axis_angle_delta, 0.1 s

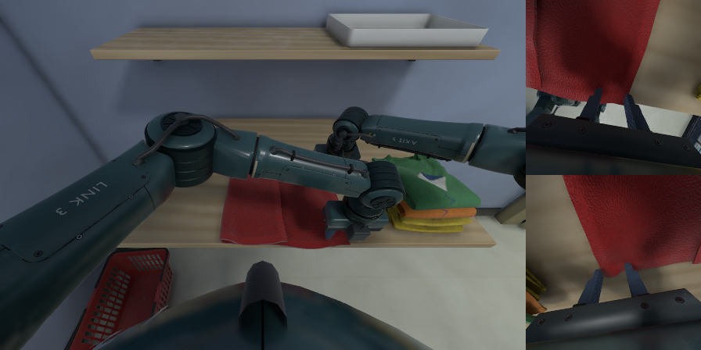R 555 -195 810, 21 1 -98, 0 100 1, 40. L 358 -184 808, 14 0 -99, -1 -100 0, 40. Base. Head 0 45. Camera 111 0 1255, 71 0 -71, 0 -100 0

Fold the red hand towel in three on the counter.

right position: -0.1 0.2 -0.1
left position: 0.0 0.1 -0.2; rotation: -0.99 0.15 -0.09 0.1
base: 0.0 0.0 0.0
